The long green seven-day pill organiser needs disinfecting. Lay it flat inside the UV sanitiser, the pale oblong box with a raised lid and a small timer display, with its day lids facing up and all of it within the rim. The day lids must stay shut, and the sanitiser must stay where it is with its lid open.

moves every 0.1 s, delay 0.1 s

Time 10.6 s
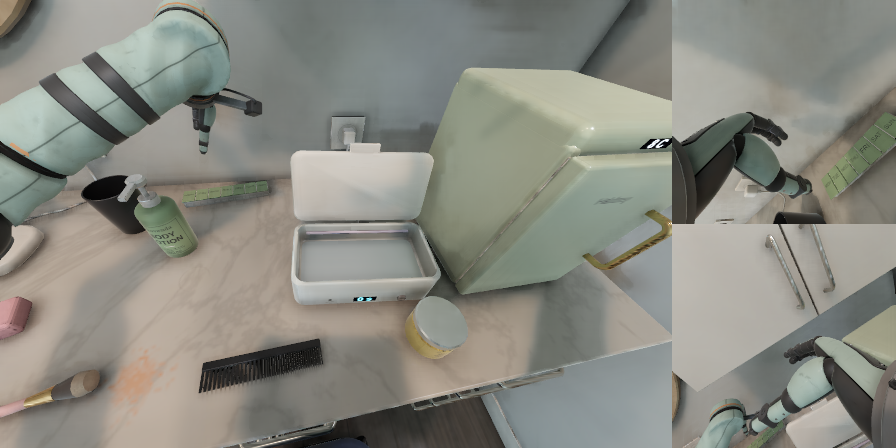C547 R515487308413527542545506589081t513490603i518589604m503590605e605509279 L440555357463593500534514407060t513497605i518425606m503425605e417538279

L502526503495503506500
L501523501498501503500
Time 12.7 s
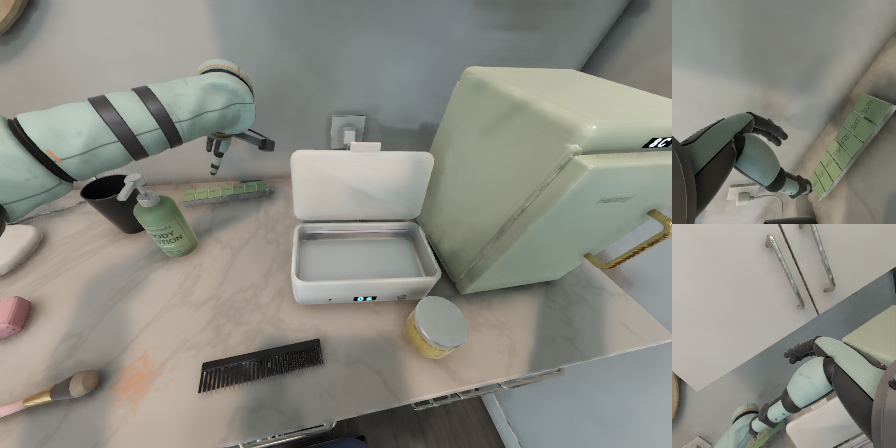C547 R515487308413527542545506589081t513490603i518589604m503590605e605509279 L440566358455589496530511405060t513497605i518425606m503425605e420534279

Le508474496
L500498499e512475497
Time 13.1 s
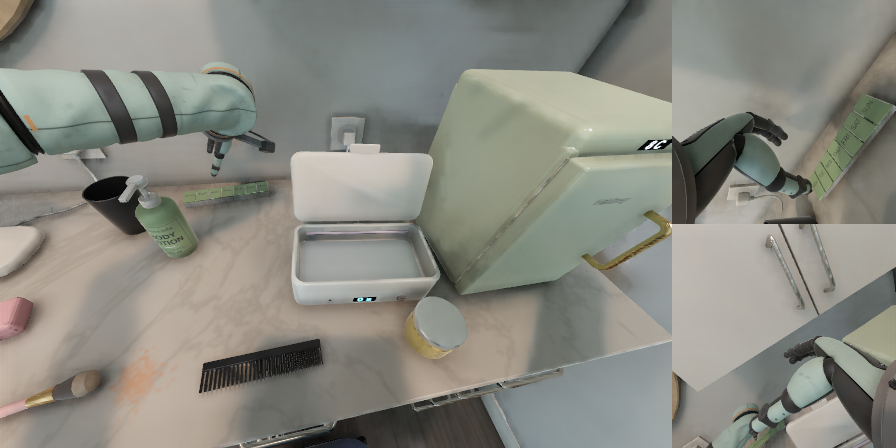C546 R514487308413527542545506589081t513490603i518589604m503590605e605509279 L440567358455589496531511405060t513497605i518425606m503425605e423521277

hold
L499497498
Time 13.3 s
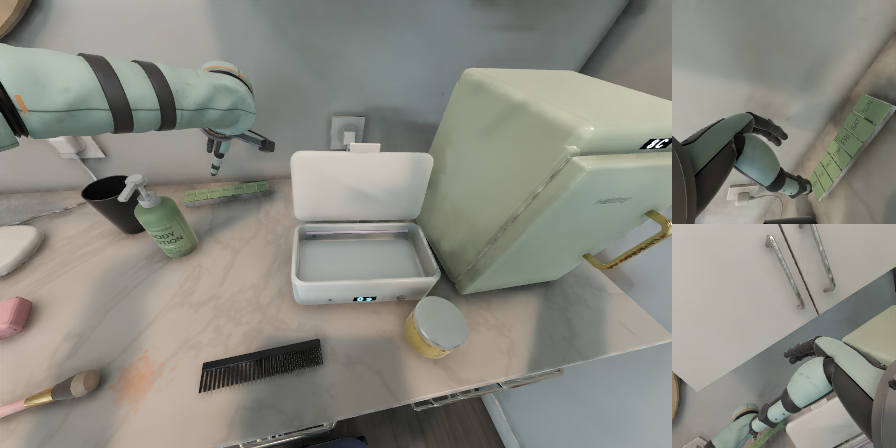C547 R515487308413527542545506589081t513490603i518589604m503590605e605510279 L440567358455589496530511405060t513497605i518425606m503425605e426515276

hold
hold
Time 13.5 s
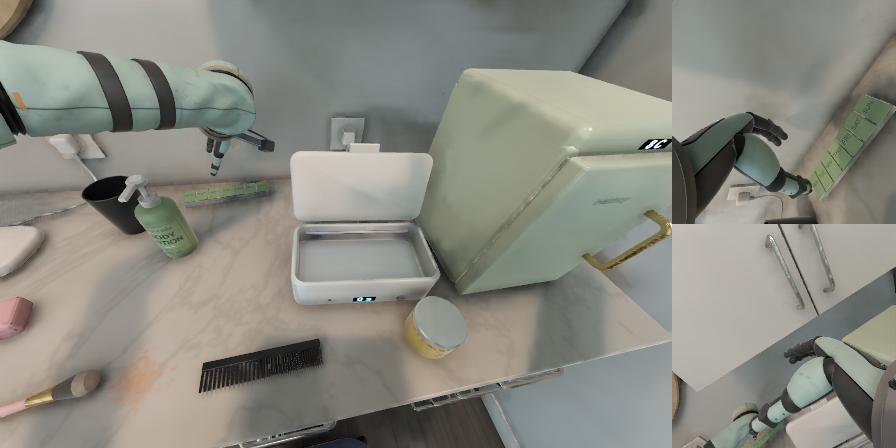C546 R514487308413527542545506589081t513490603i518589604m503590605e605509279 L440566358455589496530511405060t513497605i518425606m503425605e426514276

hold
L500505500t500497500i500503500m500504500
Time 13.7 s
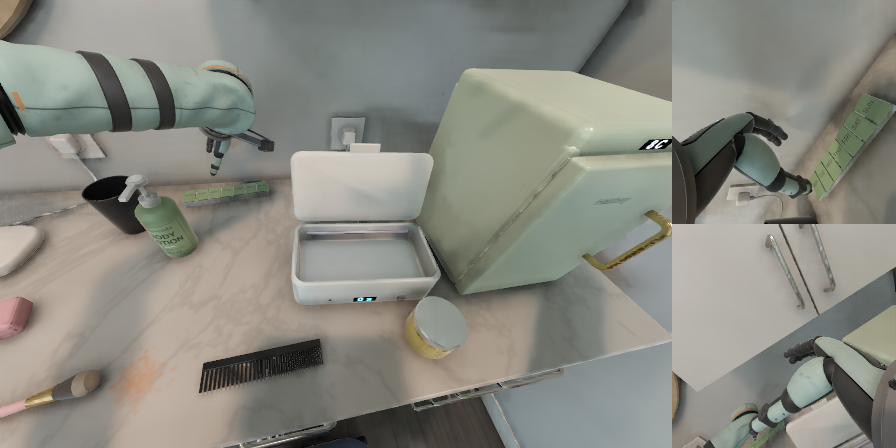C546 R515487308413527542545506589081t513490603i518589604m503590605e605509279 L440567358455589496530511405060t513497605i518425606m503425605e426514276

L499513501
L498518501t500497500i500503500e504510505
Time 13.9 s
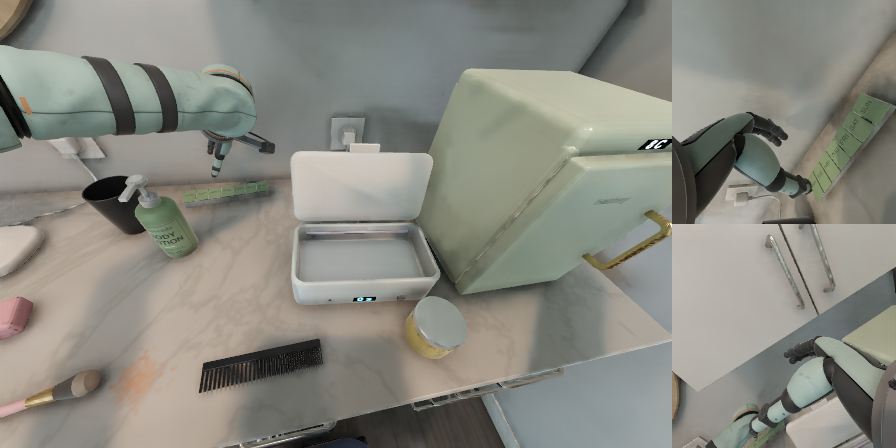C546 R515487308413527542545506589081t513490603i518589604m503590605e605509279 L440569359455589495530510405057t513496605i518426606m504426605e426515276

L498520501t500498500i500501500m500501500
L499521501t500486499i500508499m500505499
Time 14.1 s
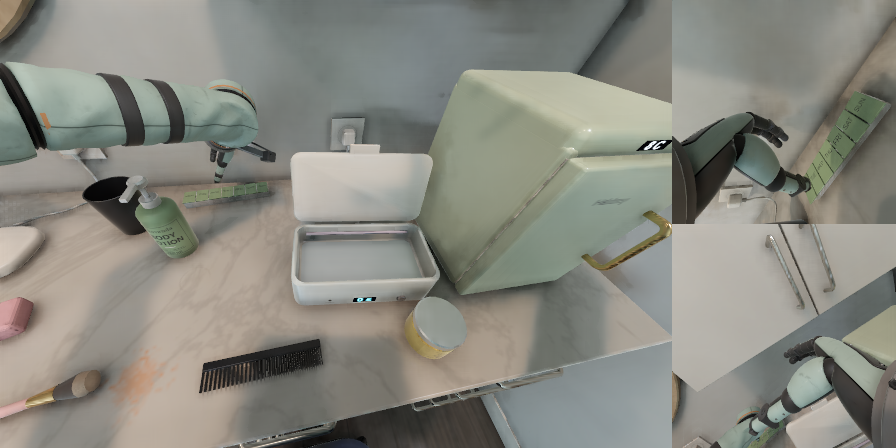C546 R514487309413527542545506589081t513490603i518589604m503590605e605510279 L439574359455589495531511405054t513494605i518428606m504428605e426517277

L500522500500501499500t500499500i500500499m500501500
L499522500t500488499i500508500m500504500
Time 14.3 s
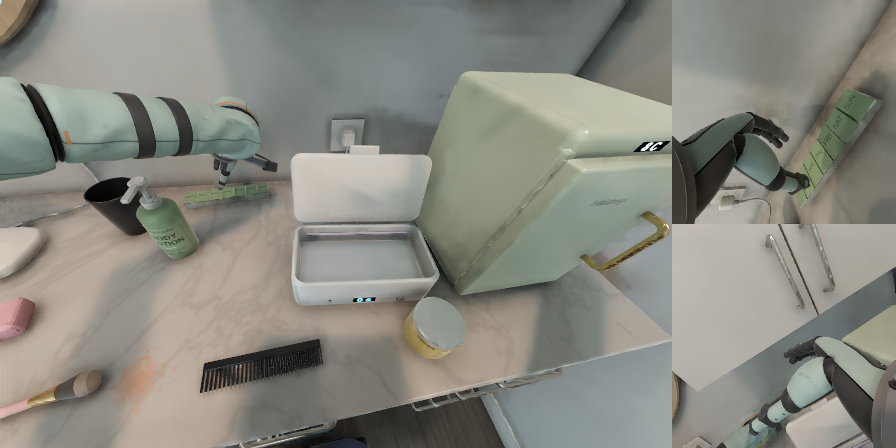C546 R514488309413527542545506589081t513490603i518589604m503590605e605510279 L439579360455589495530510405045t513489605i518431605m504430605e427520278

L499520500t500506500i500497501m500498501
L500518499i500497500
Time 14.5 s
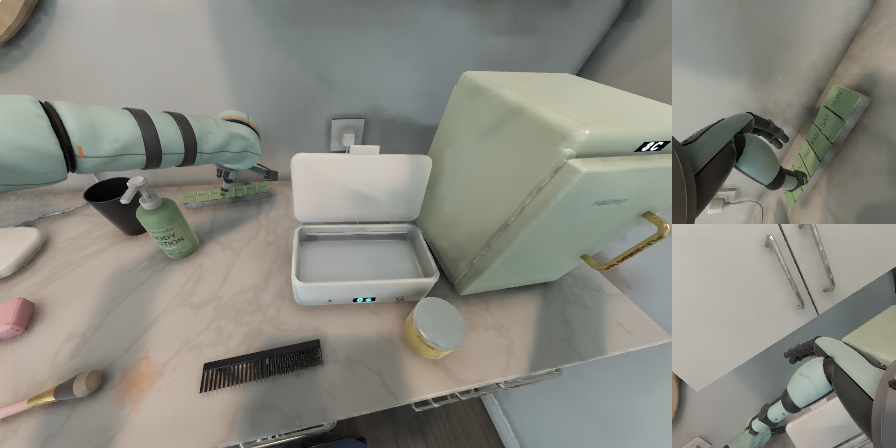C546 R514488309413527542545506589081t513490603i518589604m503590605e605510279 L439584360456590495530510405042t513486605i518433605m504431605e426523279

L500515498m500497500
L499510498
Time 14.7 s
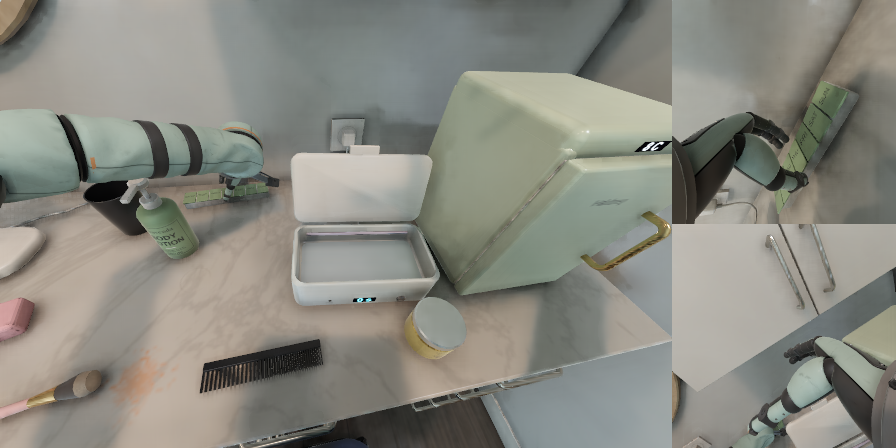C546 R514488309413527542545506589081t513490603i518589604m503590605e605510279 L439589360456590495530510405049t513491605i518430606m504429606e427525280

L499506499t500501500
hold
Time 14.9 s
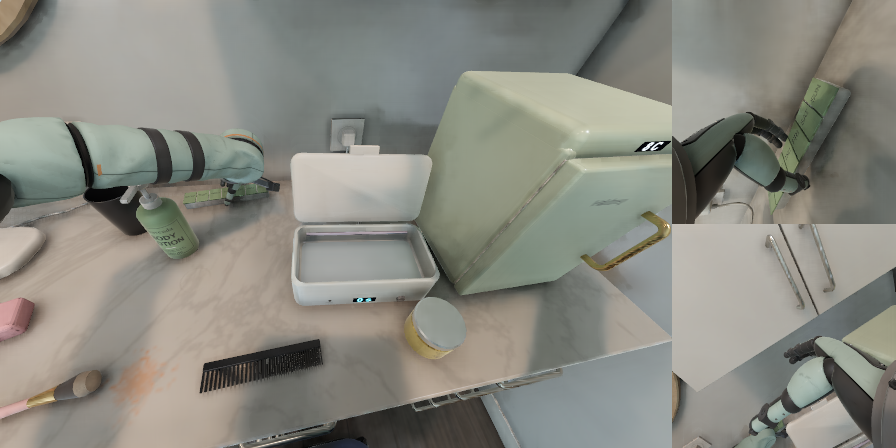C546 R514488309413527542545506589081t513490603i518589604m503590605e605510279 L439591360456590496530510405052t513493605i518428605m504428605e427527280

L500500498
hold
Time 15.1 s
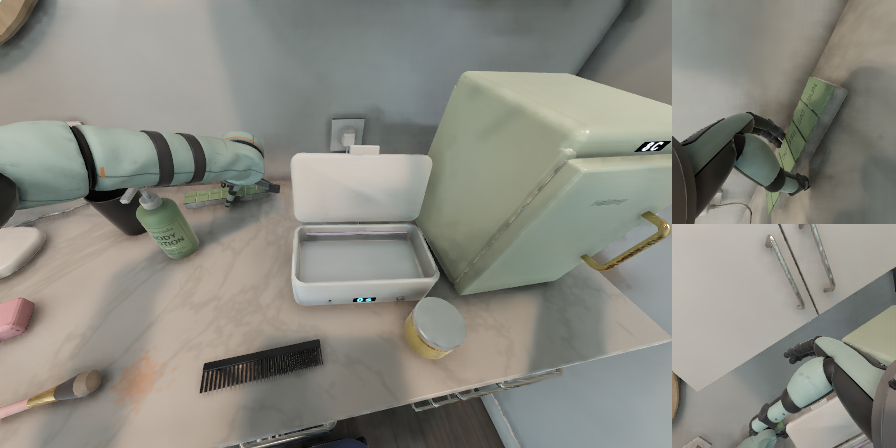C546 R514488309413527542545506589081t513490603i518589604m503590605e605510279 L439592360456590496530510405052t513493605i518428605m504428605e427527280

hold
Lt500498500i500503500m500503500
Lt500495500i500506500m500505500
hold
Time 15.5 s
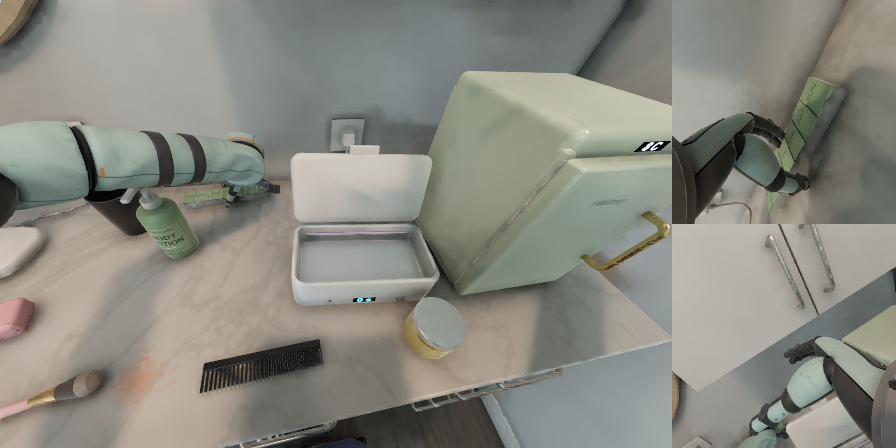C546 R514488309413527542545506589081t513490603i518589604m503590605e605510279 L439592360456590496530510405052t513493605i518428605m504429605e427527280

Lt500496500i500505500m500505500
Lt500496500i500505500m500505500
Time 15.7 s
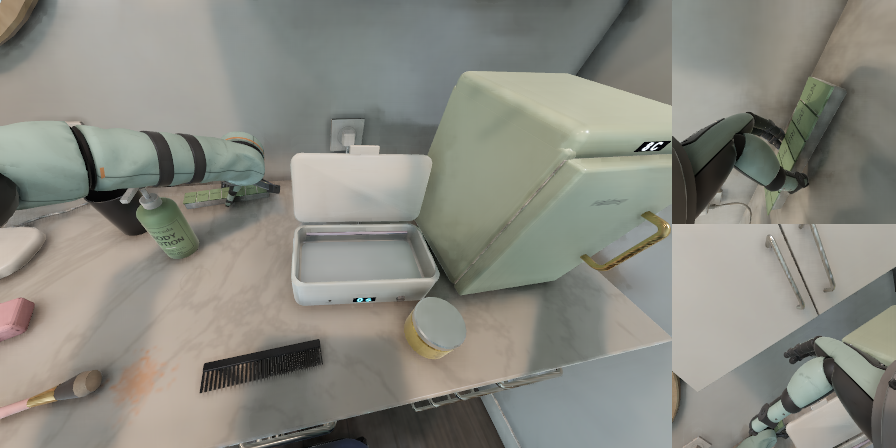C546 R514488309413527542545506589081t513490603i518589604m503590605e605510279 L439592360456590496530510405045t513490605i518433605m504432605e427527280

Lt500496500i500505500m500505500
Lt500496500i500504500m500505500
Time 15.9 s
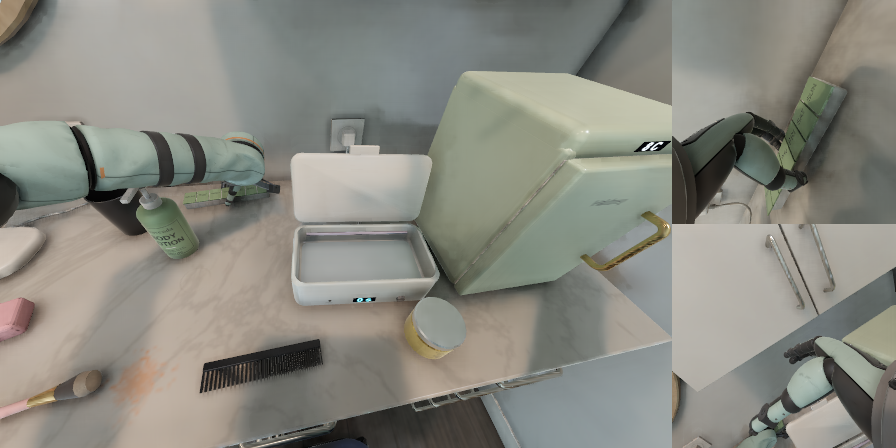C546 R514488309413527542545506589081t513490603i518589604m503590605e605510279 L439592360456590496530510405040t513488605i518435605m504435605e427527280

Lt500496500i500505500m500505500
Lt499500500i500499500m499500500
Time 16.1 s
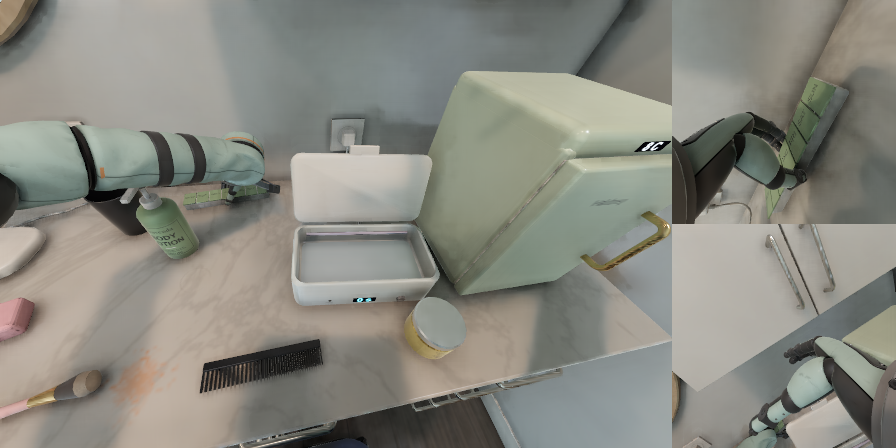C546 R514488309413527542545506589081t513490603i518589604m503590605e605510279 L439592360456590496530510405036t513486605i518438605m504437605e427527280

Lt500496499i500502499m500501499
Lt500491498i500504499m500502499
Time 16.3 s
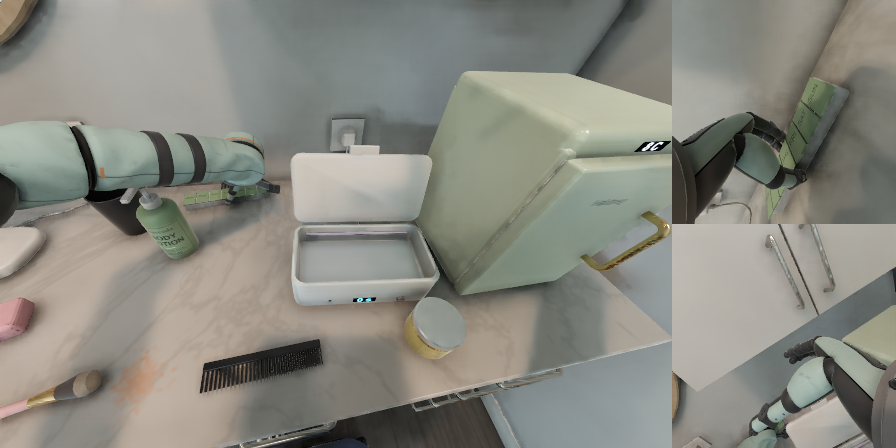C546 R514488309413527542545506589081t513490603i518589604m503590605e605510279 L439592360456590496530510405035t513486605i518439605m503438606e427527280

Lt501488498i500507499m500503499
Lt501490498m500504499
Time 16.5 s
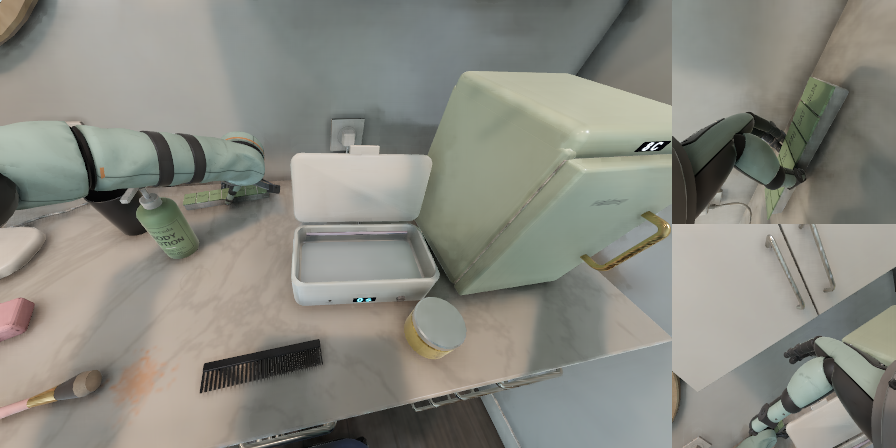C546 R514488309413527542545506589081t513490603i518589604m503590605e605510279 L439592360456590496530510405034t513485604i518439605m503438605e427527280

Lt501490499i500507499m500505499
hold
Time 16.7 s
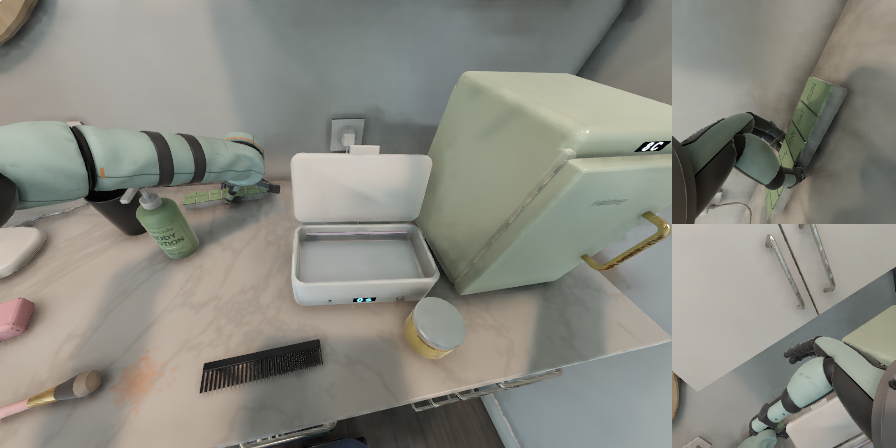C546 R514488309413527542545506589081t513490603i518589604m503590605e605510279 L439592360456590496530510405033t513484604i518439605m503438605e427527280

hold
Lt500490498
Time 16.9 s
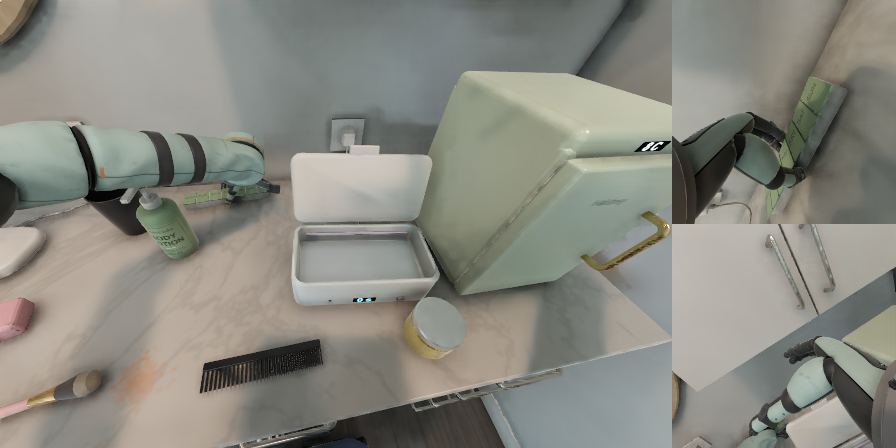C546 R514488309413527542545506589081t513490603i518589604m503590605e605510279 L439592360456590496530510405032t513484604i518439605m503438605e427527280

Le494514502
Le488524502
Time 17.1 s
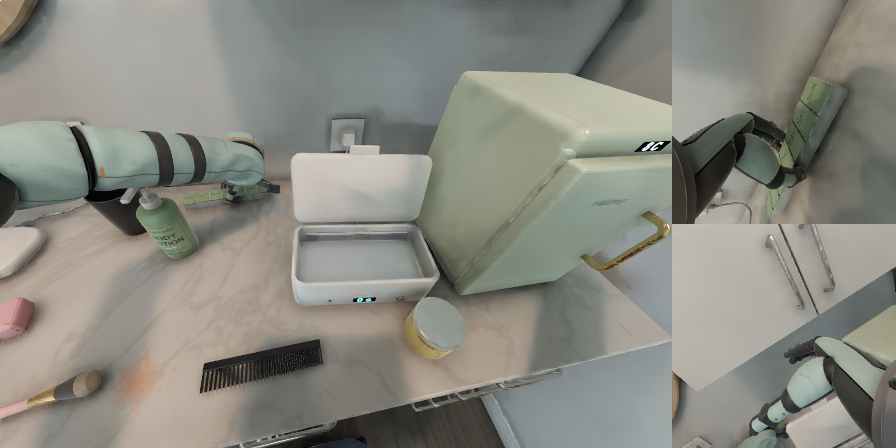C546 R514488309413527542545506589081t513490603i518589604m503590605e605510279 L439592360456590496530510405032t513484604i518439605m503438605e427527280

Le490526502
L499498499e492525501
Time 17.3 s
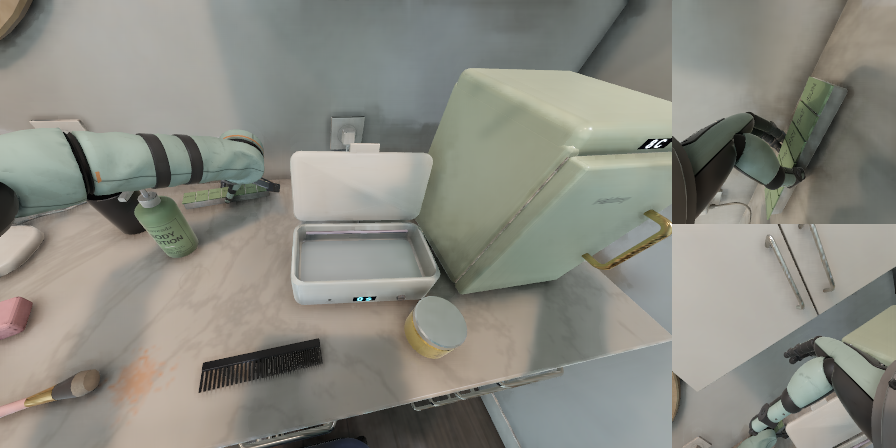C547 R515487308413527542545506589081t513490603i518589604m503590605e605509279 L439591360456590496530510405032t513484604i518439605m503438605e424531280

L499492498e495517501
L500483498
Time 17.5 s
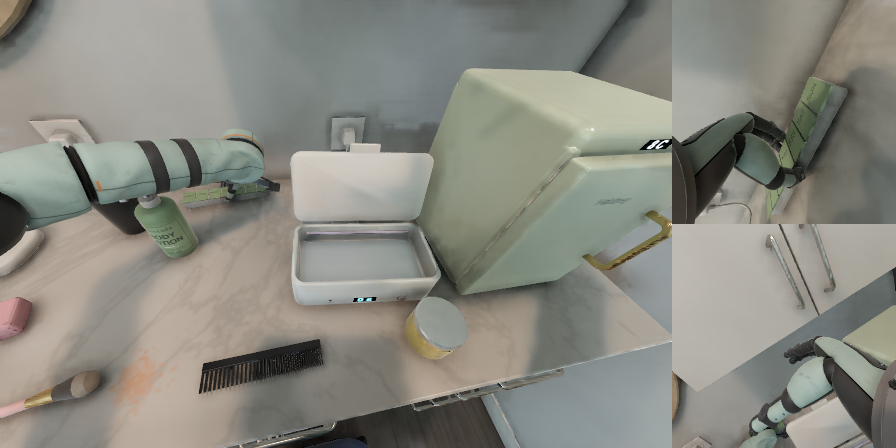C547 R515487308413527542545506589081t513490603i518589604m503590605e605509279 L439591360456590495530510405032t513484604i518439605m503438605e422536280

L501471496
L501461493
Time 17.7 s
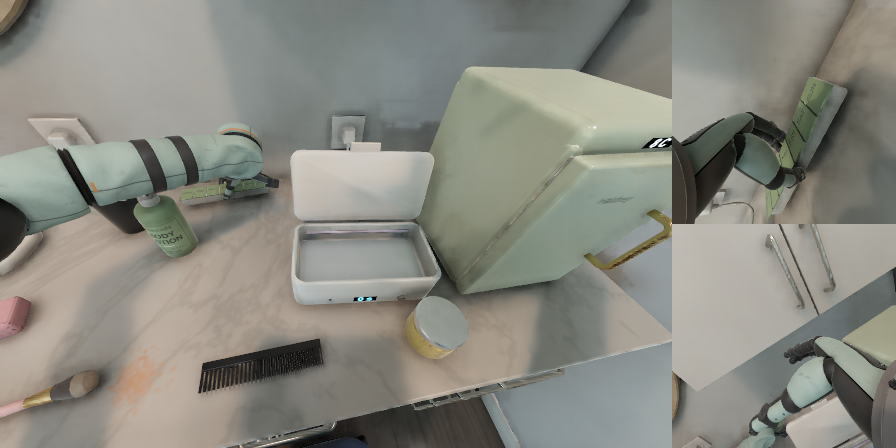C547 R515487308413527542545506589081t513490603i518589604m503590605e605509279 L439587360456590496530510405032t513484604i518439605m503438605e421536280

L501453490500501500500
L502449486500503500500
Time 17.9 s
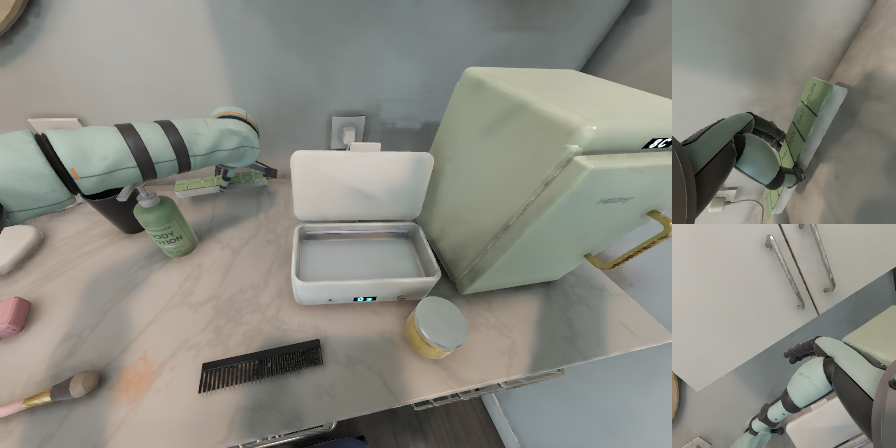C547 R515487308413527542545506589081t513490603i518589604m503590605e605509279 L440579358456590496530510405032t513484604i518439605m503438605e420532279

L503449480500507500500
L505451475500510501500
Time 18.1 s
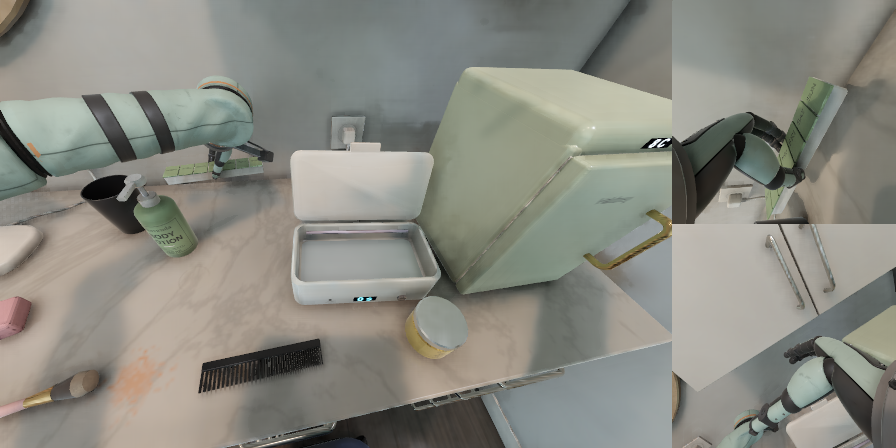C547 R515487308413527542545506589081t513490603i518589604m503590605e605509279 L440568356456590497528510404032t513484604i518439605m503438605e417526277

L507453471499512500500
L508456467499513500500
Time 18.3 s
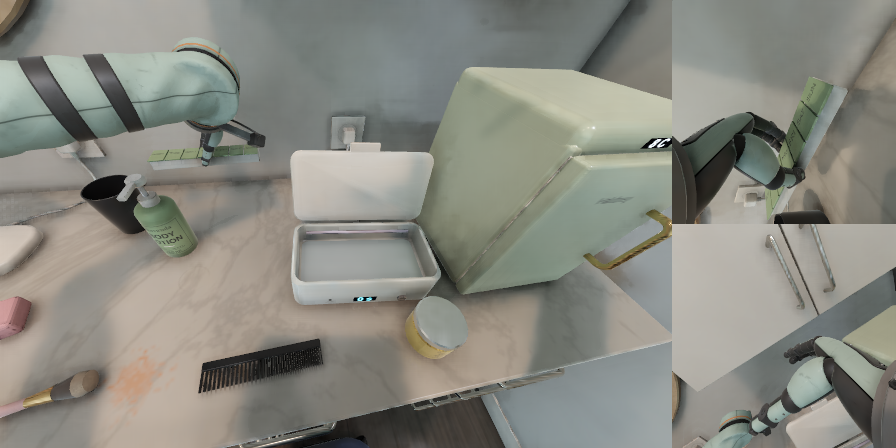C547 R515487308413527542545506589081t513490603i518589604m503590605e605509279 L441557351455589501520511403032t513484604i518439605m503438605e413521273

L511461463499513500500
L515467459499513500500
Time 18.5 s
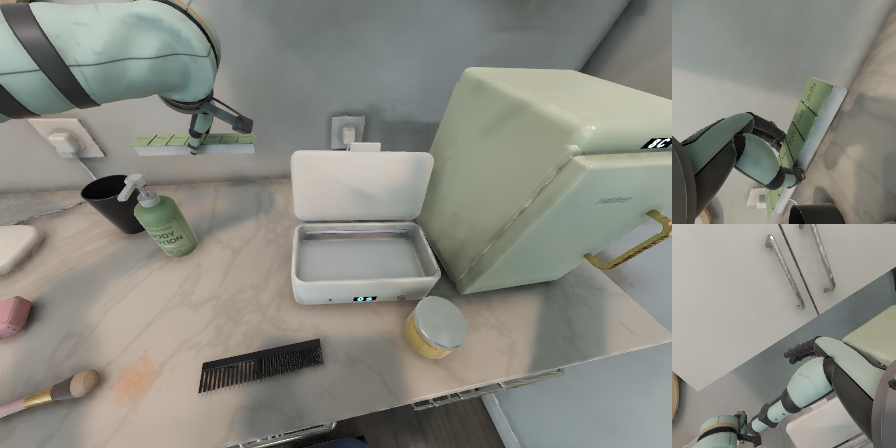C547 R515487308413527542545506589081t513490603i518589604m503590605e605509279 L443548344456589506510511401032t513484604i518439605m503438605e409516268

L520475457499512500500
L526484456499509500500
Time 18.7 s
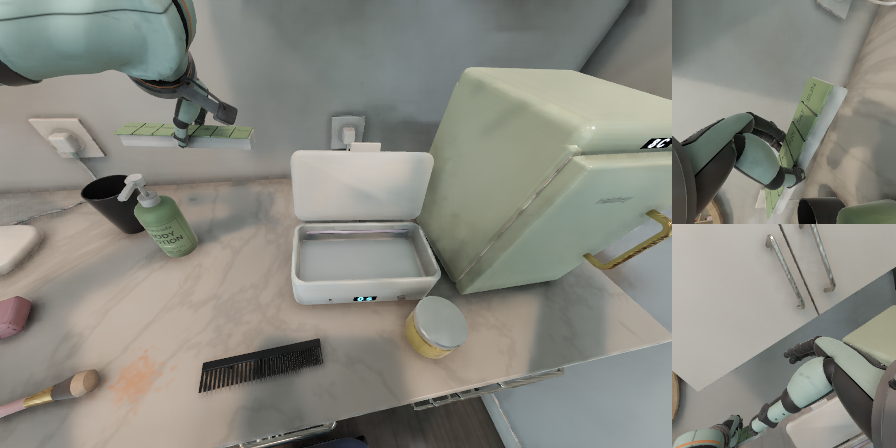C547 R515487308413527542545506589081t513490603i518589604m503590605e605509279 L446541335456589510499511401032t513484604i518439605m503438605e405512264

L533493459499506500500
L538502464499504499500
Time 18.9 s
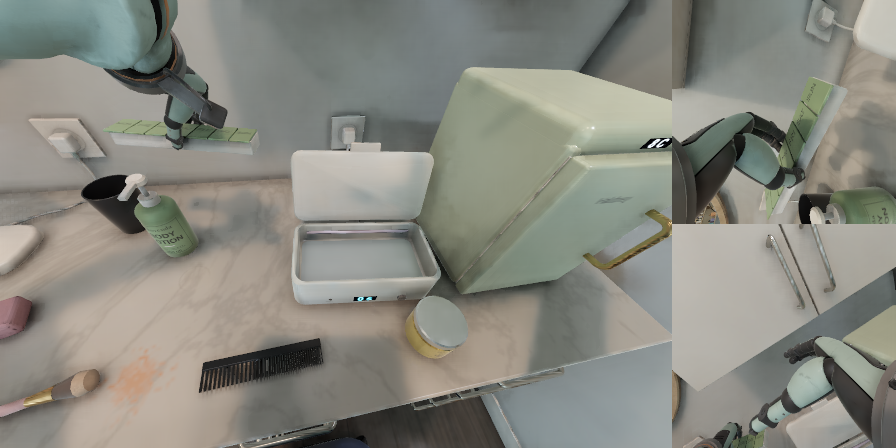C547 R515487308413527542545506589081t513490603i518589604m503590605e605509279 L452537326457589514492511401032t513484604i518439605m503438605e404508261

L543510470
L545516476499499500500
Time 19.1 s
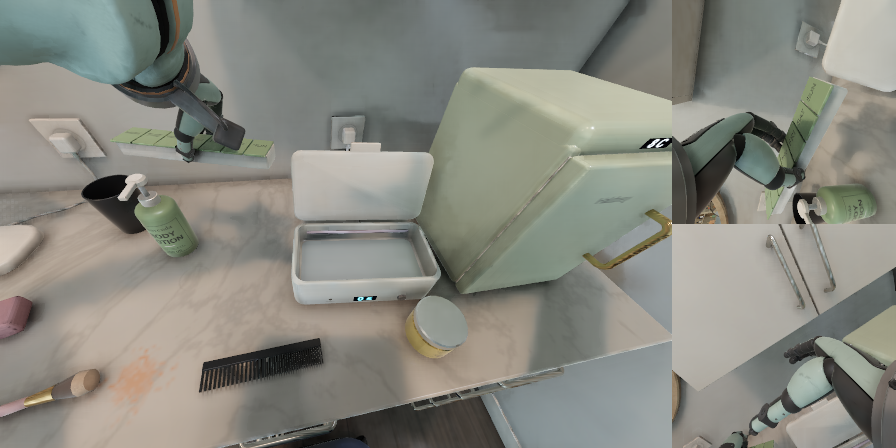C547 R514487308413527542545506589081t513490603i518589604m503590605e605509279 L460538318458589515488511401032t513484604i518439605m503438605e407504260

L547520481499497500500
L547521486499495499500
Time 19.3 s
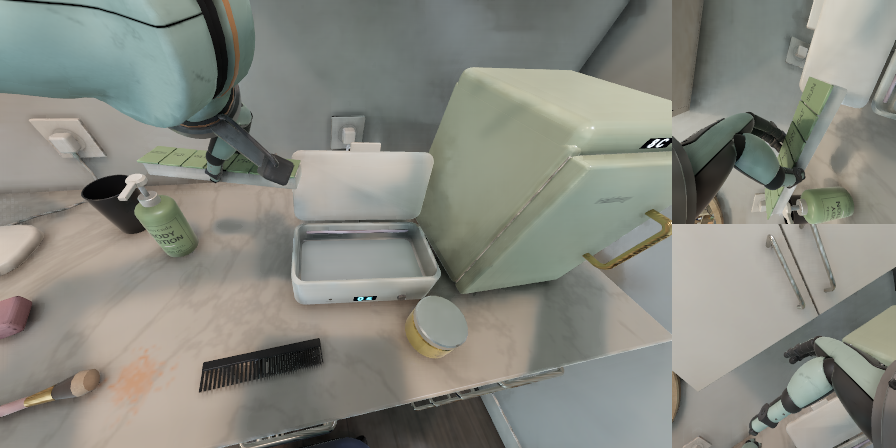C547 R514487308413527542545506589081t513490603i518589604m503590605e605509279 L470542313457589515489511401032t513484604i518439605m503438605e414501263

L547521490499495499500
L547522493500495500500
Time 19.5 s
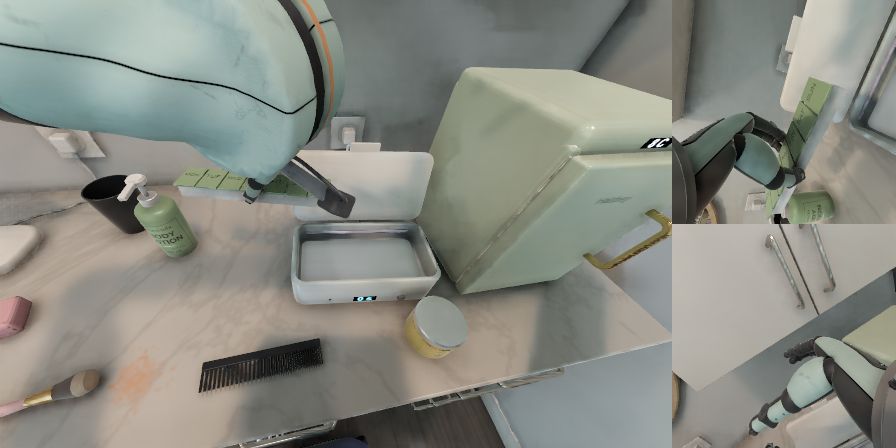C547 R514487308413527542545506589081t513490603i518589604m503590605e604509279 L481547310457589512493510401032t513484604i518439605m503438605e425498265

L547522495500495500500
L547522496500496499500
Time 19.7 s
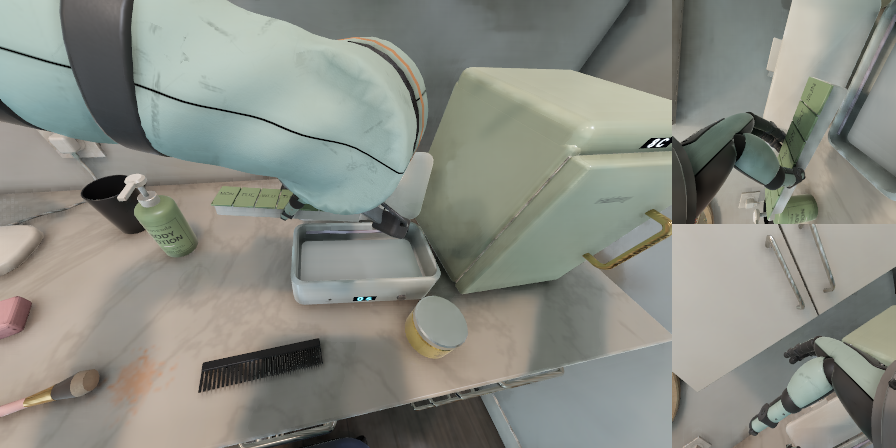C547 R515487308413527542545506589081t513490603i518589604m503590605e604509279 L491552309456589510497510401032t513484604i518439605m503438605e438497268

L544520497501497499500
L539518499501498499500
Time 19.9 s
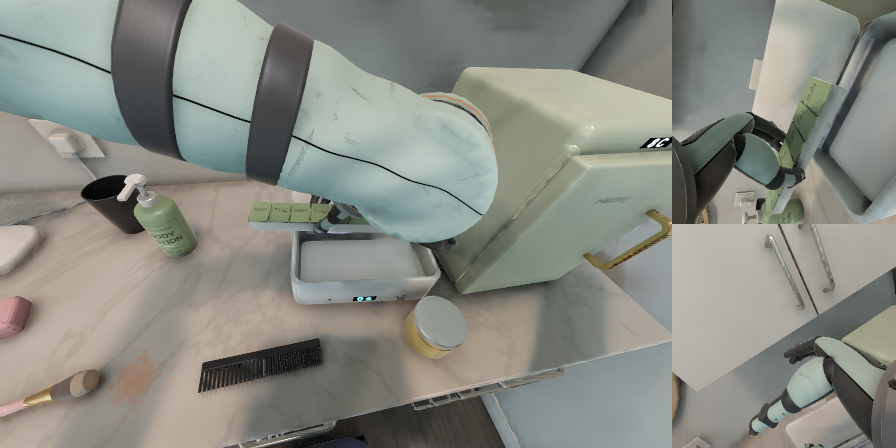C547 R515487308413527542545506589081t513490603i518589604m503590605e604509279 L502557308456589508501510400032t513484604i518439605m503438605e450498269

L532514499e531518505
L522509499e520513503
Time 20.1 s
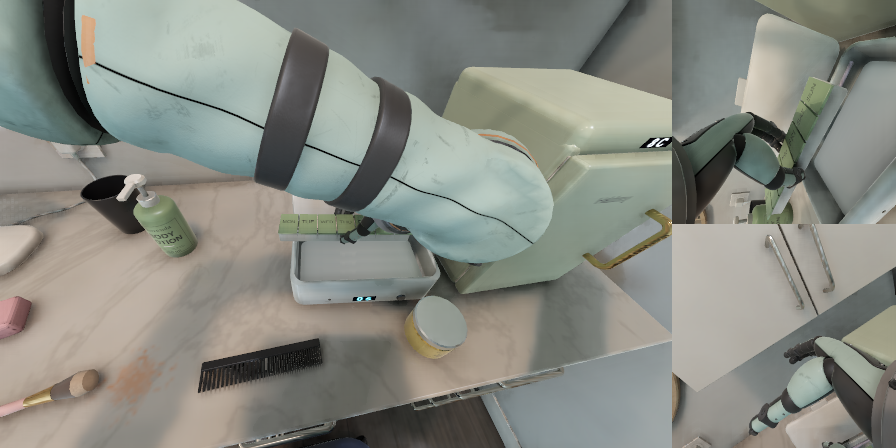C547 R514487308413527542545506589081t513490603i518589604m503590605e604509279 L511562308456589508503510401032t513484604i518439605m503438605e460500269

L512505500e513506500
L505501499
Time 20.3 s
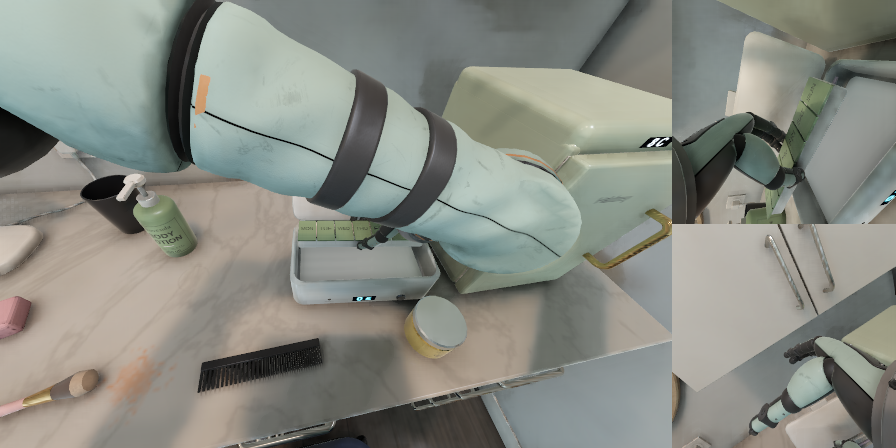C547 R514487308413527542545506589081t513490603i518589604m503590605e604509279 L516564308456589508503510401032t513484604i518439605m503438605e465503270

hold
hold
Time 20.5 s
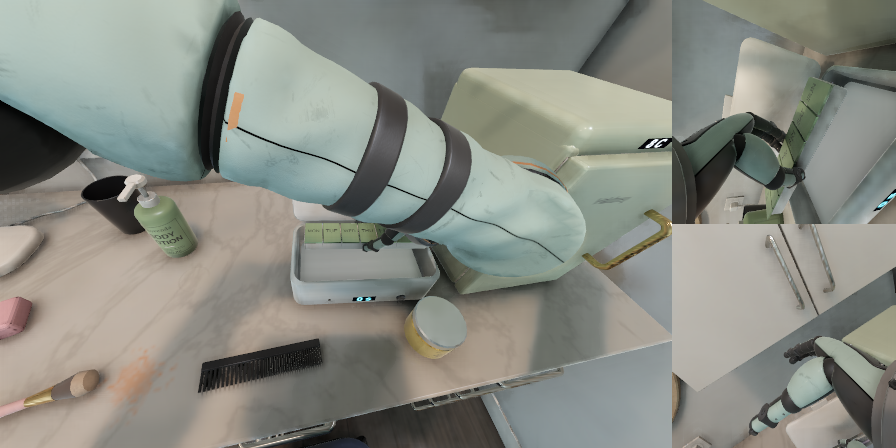C547 R514487308413527542545506589081t513490603i518589604m503590605e604509279 L518565308456589508503510401032t513484604i518439605m503438605e467503269

hold
hold
L499498499
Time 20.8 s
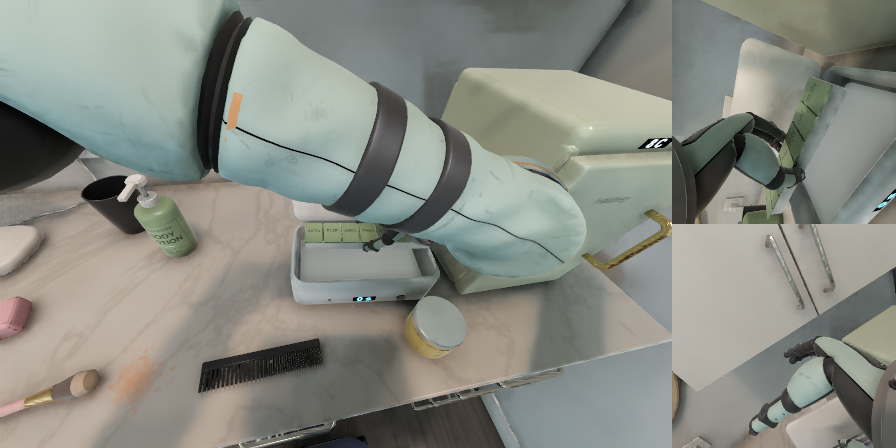C547 R514487309413527542545506589081t513490603i518589604m503590605e604509279 L518565308456590508502510401032t513484604i518439605m503438605e467503269

hold
L499498500
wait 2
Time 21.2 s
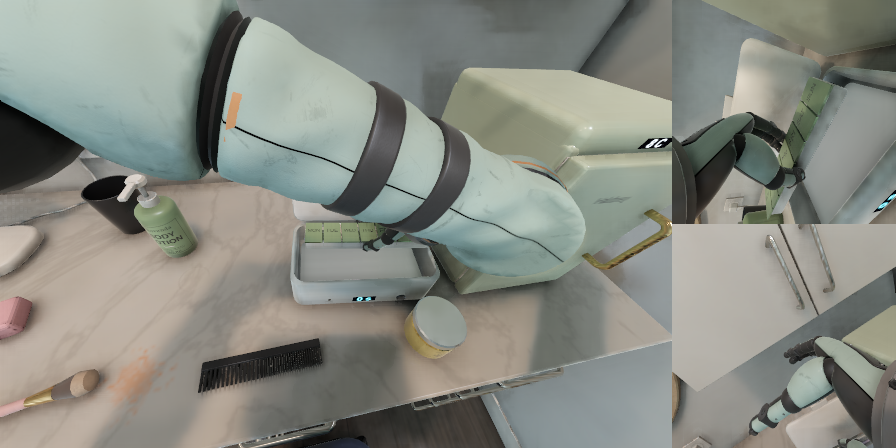C547 R514487309413527542545506589081t513490603i518589604m503590605e604509279 L518565308456590508502510401032t513484604i518439605m503438605e467503269

L499498498
hold
Le495514510
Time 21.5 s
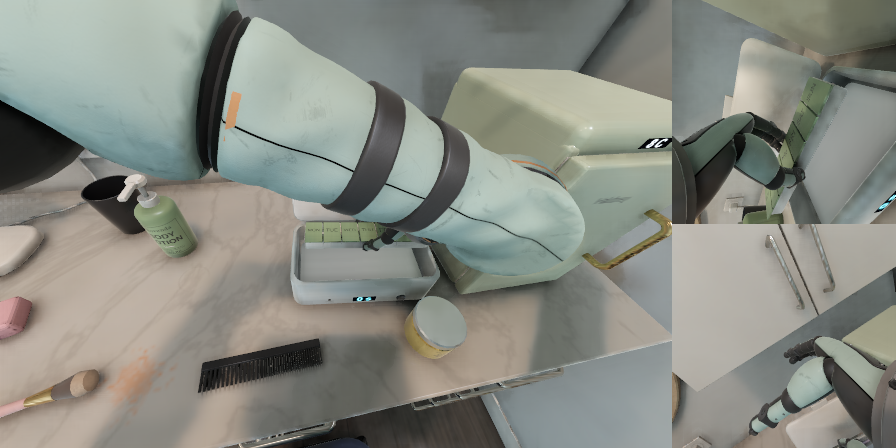C547 R514487308413527542545506589081t513490603i518589604m503590605e604509279 L518565308456590508502510401032t513484604i518439605m503438605e467503269

Le490525517
Le491530518
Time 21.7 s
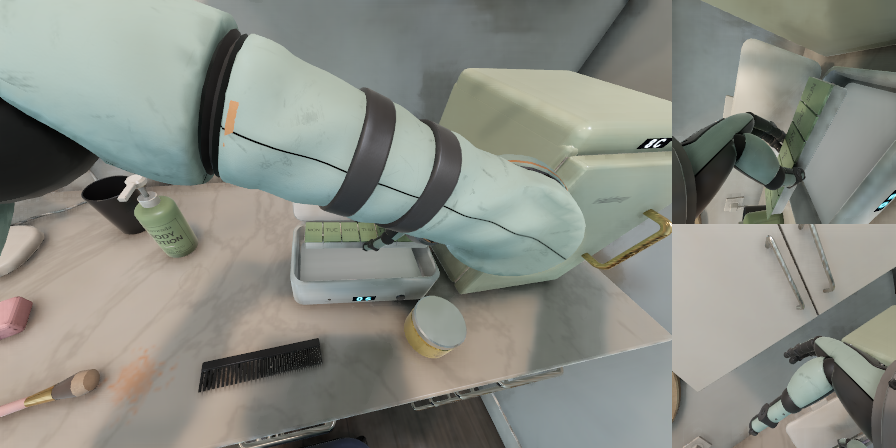C546 R514487309413527542545506589081t513490603i518589604m503590605e604509279 L518565308456590508502510401032t513484604i518439605m503438605e466506271

Le493530516
L499503499500499500500t501490499i499507499m501505499e497525511
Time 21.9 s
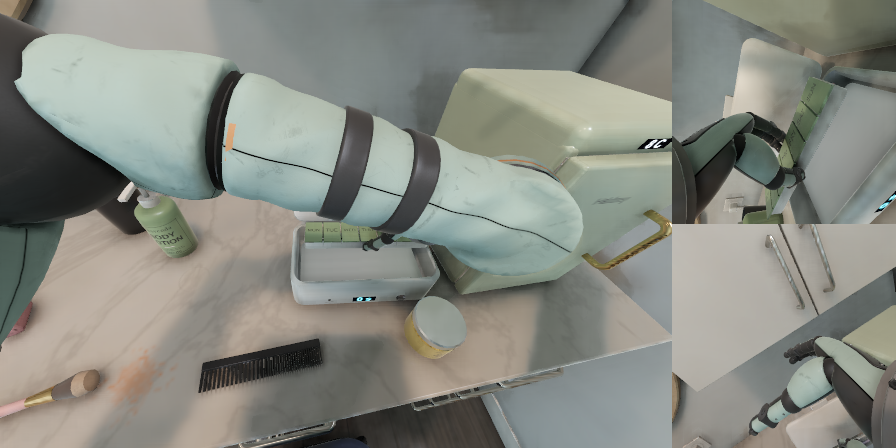C546 R514487309413527542545506589081t513490603i518589604m503590605e604509279 L518565308457590508502510401032t513484604i518439605m503438605e464512275

L500508499500498501500e501517506
L500513498500498501500e504517505
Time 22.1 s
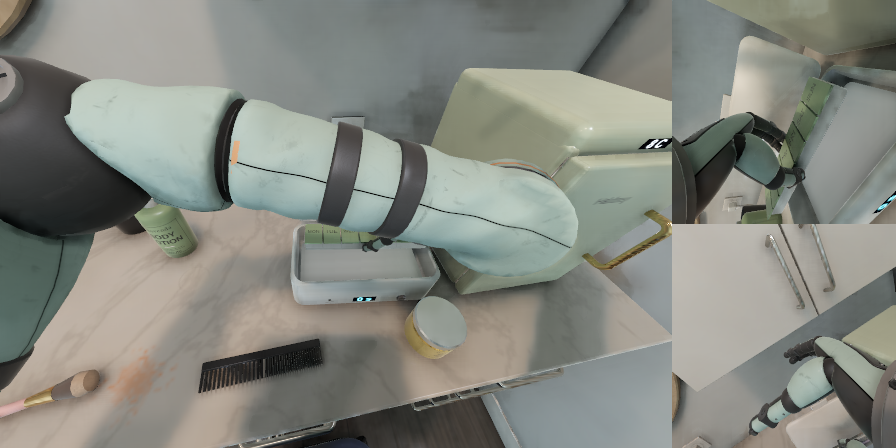C547 R514487308413527542545506589081t513490603i518589604m503590605e604509279 L518566308457590508504510401032t513484604i518439605m504438605e463517277

L500519498e503520506
L499520499501499500500
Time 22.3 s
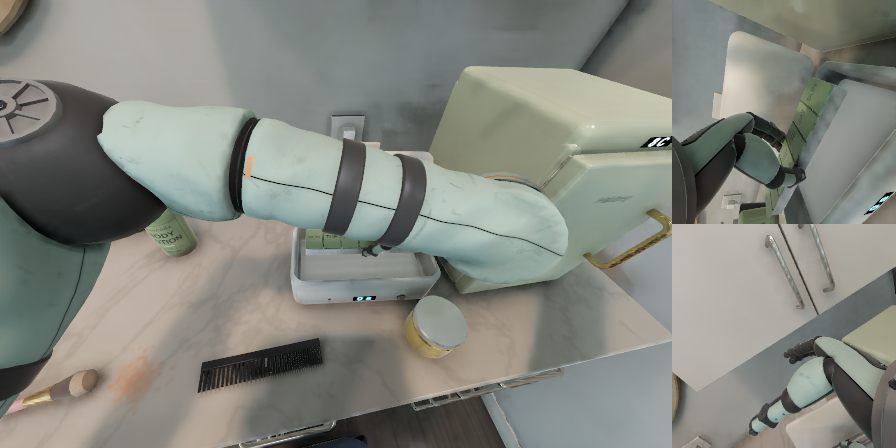C547 R514487308413527542545506589081t513490603i518589604m503590605e604509279 L518570308456589507505510401032t513484605i517439605m504439605e464520278

L499521499
L499518498
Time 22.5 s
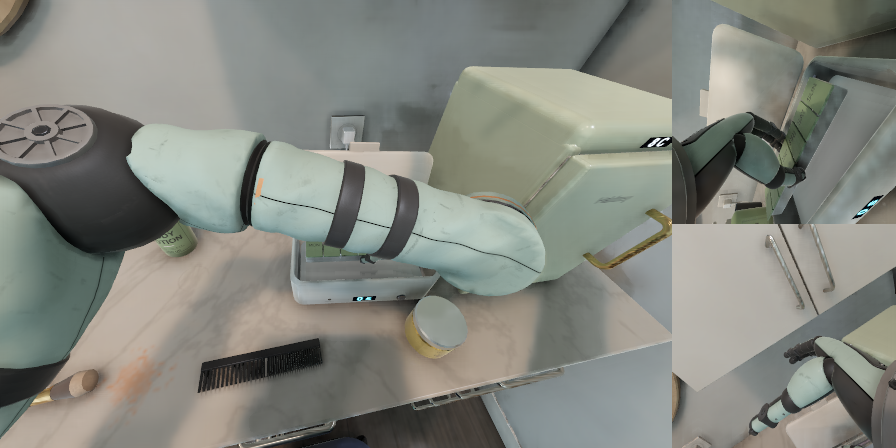C547 R514487308413527542545506589081t513490603i518589604m503590605e604509279 L518575308455589507506511401032t513484605i517439605m504439605e465523279

L499514498
L500510498
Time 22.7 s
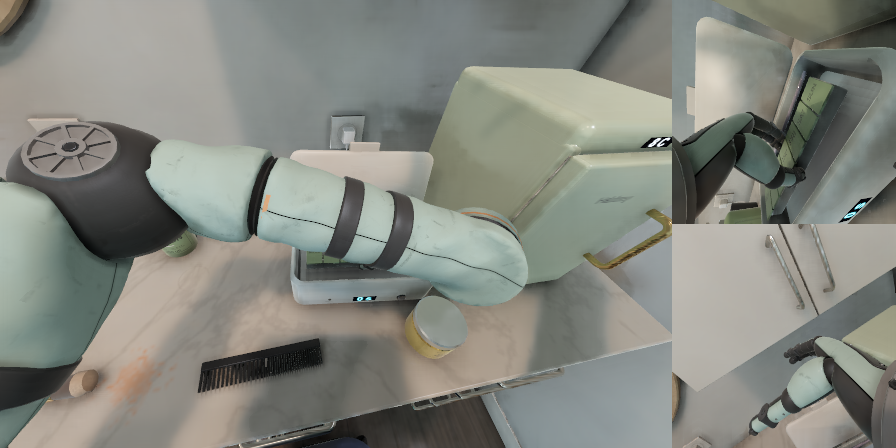C547 R514487308413527542545506589081t513490603i518589604m503590605e604509279 L518579308455589507506511401032t513484605i517439605m504439605e465525279

L500506499
L499503499
